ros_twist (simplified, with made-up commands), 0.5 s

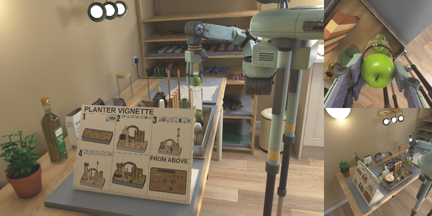R 528 7 246, 0 0 -100, -43 -90 0, 45. Base. Camera -116 1152 625, 56 -74 -37, -81 -58 -7

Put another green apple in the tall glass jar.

twist: {linear: {x: -0.004, y: 0.001, z: -0.028}, angular: {x: 0.00, y: 0.00, z: 0.00}}
gripper: {position: 0.035}
cmd_vel: {linear: {x: 0.000, y: 0.000}, angular: {z: 0.000}}
